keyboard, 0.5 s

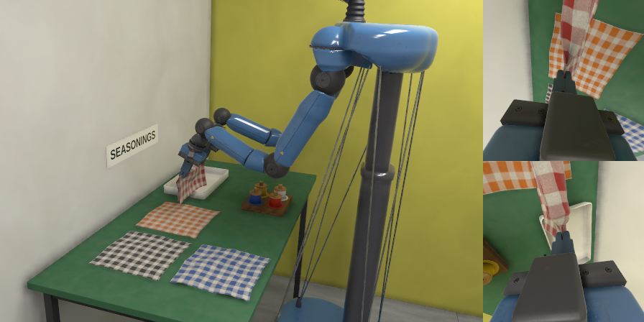R -150 619 1875, -38 92 13, -87 -40 28, 2. L -210 623 1688, -38 91 13, 87 40 -28, 3. Base. Camera 1614, 1 31 95, 100 -4 0

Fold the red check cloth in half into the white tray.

R> a35 f1 w40 q1 j2 L> a33 w39 j1 x3
